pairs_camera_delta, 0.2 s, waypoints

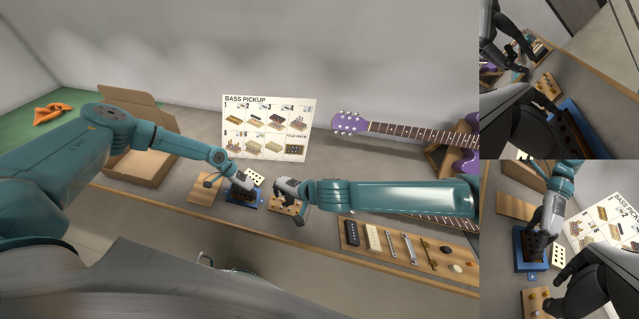R 144 139 563, 0 64 77, -49 -67 56, 12, tips 15 28 124, 16 65 125, 6 44 74. L 17 143 652, 1 63 78, -96 -20 18, 59, tips 15 5 125, 15 -92 126, 6 -45 63. Base. Head 16 50. Camera 1455, 0 -64 -77

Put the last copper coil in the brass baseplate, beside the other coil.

R: position x=+0 y=+0 z=+0 grip=+1 thumb thumb_x=+0 thumb_y=+0 thumb_z=+0 index index_x=-1 index_y=+0 index_z=+0 middle middle_x=+0 middle_y=+0 middle_z=+0 | L: position x=+0 y=+1 z=+1 rotation rx=+0.0 ry=-0.1 rz=+0.1 grip=+3 thumb thumb_x=+0 thumb_y=+1 thumb_z=+0 index index_x=+0 index_y=-2 index_z=+0 middle middle_x=+0 middle_y=+0 middle_z=+0 | head pan=-0.1 tilt=+0.0
